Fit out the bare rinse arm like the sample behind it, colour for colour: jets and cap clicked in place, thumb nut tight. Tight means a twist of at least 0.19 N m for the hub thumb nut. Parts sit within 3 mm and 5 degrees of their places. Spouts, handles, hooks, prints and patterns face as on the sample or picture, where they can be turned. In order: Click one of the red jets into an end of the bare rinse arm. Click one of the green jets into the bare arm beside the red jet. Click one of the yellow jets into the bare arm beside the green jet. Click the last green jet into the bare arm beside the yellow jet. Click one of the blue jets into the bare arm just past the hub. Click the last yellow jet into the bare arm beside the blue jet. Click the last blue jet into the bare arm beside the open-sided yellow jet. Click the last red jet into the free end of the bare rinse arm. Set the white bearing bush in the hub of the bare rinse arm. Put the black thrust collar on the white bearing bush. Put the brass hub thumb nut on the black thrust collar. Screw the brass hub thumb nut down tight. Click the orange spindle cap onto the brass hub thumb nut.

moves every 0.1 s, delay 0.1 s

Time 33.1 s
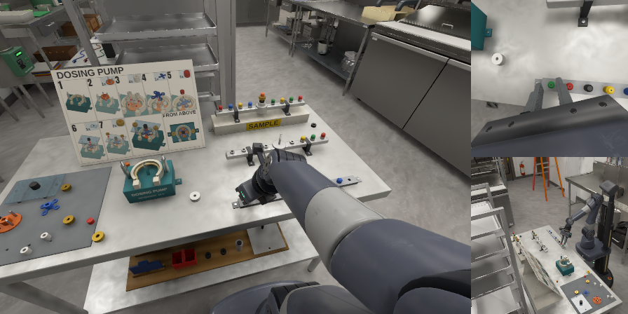C543 R509625343474588539583500556028e534528248

R499515502
R500509501
hold
hold
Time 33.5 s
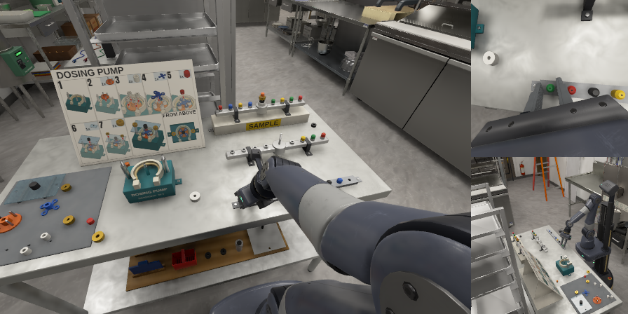C543 R508630343474588539583500556028e533527254

R500500500500500500472
hold
hold
hold
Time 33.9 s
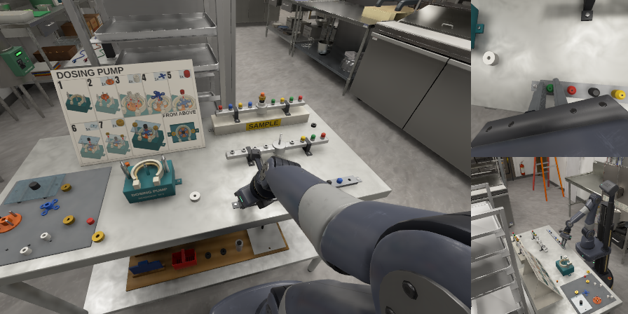C543 R508630343474588539583500556015e533527254

hold
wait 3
R501489500
R501478501
R504468504500502500500
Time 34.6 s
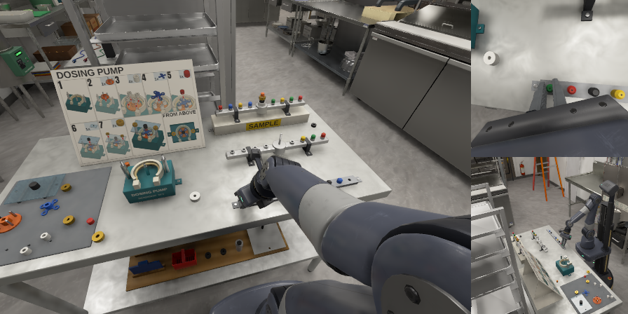C543 R508629343474588539583500556014e533527253

R509464508499504500500
R518471518499507500500
R527483528500511500500
R534493534500513500500
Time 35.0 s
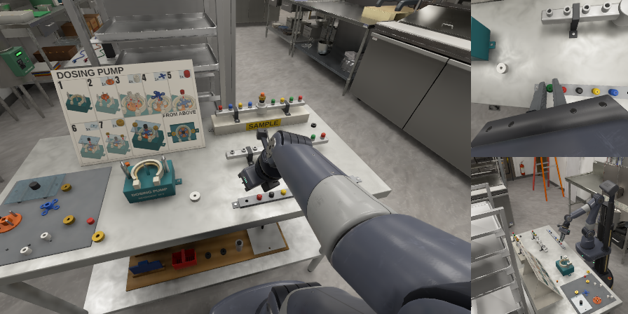C543 R512615348476588540586500551014e533528248

R537498537500513500500
R538500538501512500500
R538501538501511499500
R537501537500511499500
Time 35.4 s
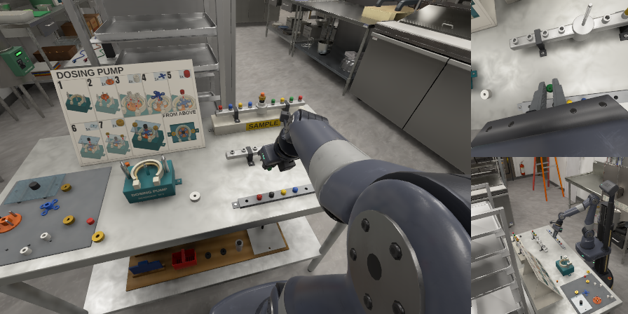C543 R528613363483588544594501534014e531526261

R536501537500510500500
R536501538501508500500
R534502538501507499500
R529504540500506499500
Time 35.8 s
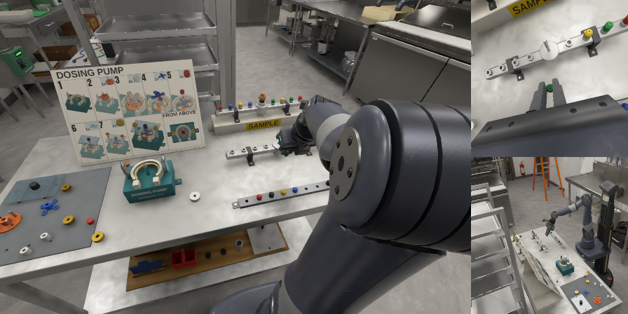C543 R544613380490588546598501520014e533527278

R522506538500504500500
R513506528
R508504518
R503501509
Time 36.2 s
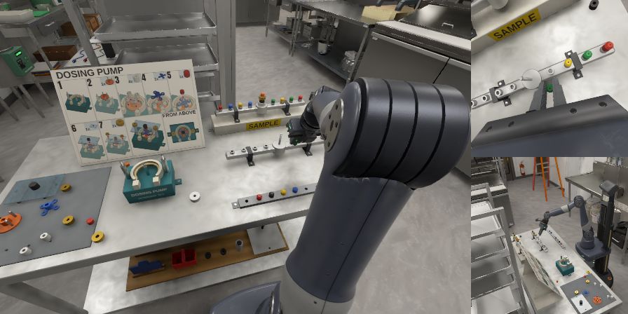C543 R553616395493589546599501514014e538530294

R501500503
R500500500
hold
hold
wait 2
